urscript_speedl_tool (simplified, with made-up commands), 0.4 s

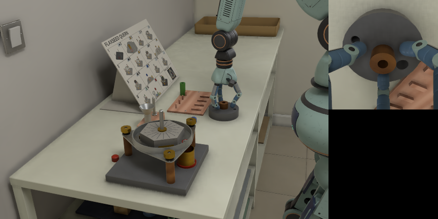R 200 598 1352, 0 100 0, -93 0 36, 50, tips 0 -33 147, 28 16 147, -28 17 146. Base. Camera 647, -2 41 91, 100 5 0

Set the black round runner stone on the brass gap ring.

speedl(in_tool([0.000, 0.000, 0.000, 0.00, 0.00, 0.00]), a=5)
rq_move(229)
set_thumb([0.000, 0.029, 0.002])
set_index([-0.022, -0.015, 0.001])
set_middle([0.032, -0.018, 0.000])
set_base([0.000, 0.000, 0.000])
